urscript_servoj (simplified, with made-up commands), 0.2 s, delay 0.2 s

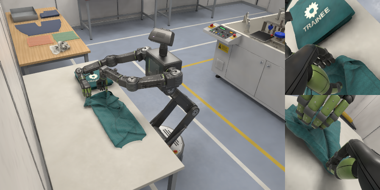R joints 71 33 -75 28 -45 90 73, 568 -263 28, 1 35 -94, -6 94 35, 0, tips 15 46 123, 22 50 126, 7 52 127, -13 47 121, -28 49 109. L joints 85 -15 -88 57 89 -68 -16, 444 -208 85, -1 26 -97, -6 96 26, 50, tips 14 -14 124, 21 -79 125, 4 -79 126, -13 -80 121, -27 -82 109. Torso joints 373. Base. Camera 991 1458 1274, -39 -71 -58, -88 47 2
right: servoj([1.2322, 0.5744, -1.3068, 0.4835, -0.7861, 1.5691, 1.2790])
right: rq_move(255)
right: set_thumb([0.015, 0.046, 0.123])
right: set_index([0.022, 0.050, 0.126])
right: set_middle([0.007, 0.052, 0.127])
right: set_ring([-0.013, 0.047, 0.121])
right: set_little([-0.028, 0.049, 0.109])
left: servoj([1.4820, -0.2609, -1.5411, 0.9935, 1.5617, -1.1910, -0.2774])
left: rq_move(123)
left: set_thumb([0.014, -0.014, 0.124])
left: set_index([0.021, -0.079, 0.125])
left: set_middle([0.004, -0.079, 0.126])
left: set_ring([-0.013, -0.080, 0.121])
left: set_little([-0.027, -0.082, 0.109])
set_torso([0.373])
set_base([0.000, 0.000, 0.0000])

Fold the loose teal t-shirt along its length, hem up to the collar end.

right: servoj([1.2317, 0.5727, -1.3071, 0.4804, -0.7866, 1.5694, 1.2773])
right: set_thumb([0.021, 0.083, 0.101])
right: set_index([0.018, 0.024, 0.112])
right: set_middle([0.005, 0.037, 0.118])
right: set_ring([-0.013, 0.048, 0.122])
right: set_little([-0.028, 0.048, 0.109])
left: servoj([1.5159, -0.1117, -1.4979, 1.1853, 1.6027, -1.1610, -0.2488])
left: set_thumb([0.014, -0.015, 0.124])
left: set_ring([-0.013, -0.079, 0.122])
left: set_little([-0.028, -0.082, 0.109])
set_base([0.000, 0.000, -0.0002])
